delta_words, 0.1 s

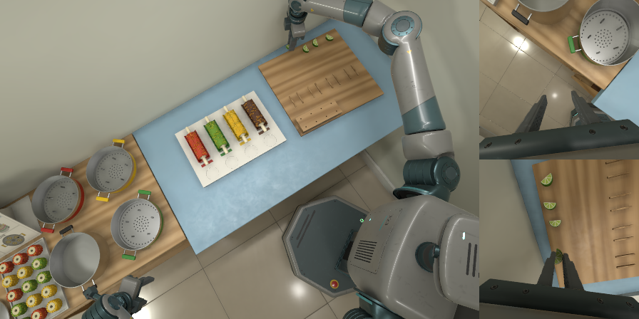R 160 989 777, -1 100 5, 13 5 -99, 19. L -383 944 -206, 0 100 0, 26 1 97, 62. Base. Camera 1086, -7 96 26, 100 7 0

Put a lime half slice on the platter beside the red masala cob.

R left 31 up 36 near 50 ccw 17 tipright 1 close 2 L down 1 tipaway 0 B500500500
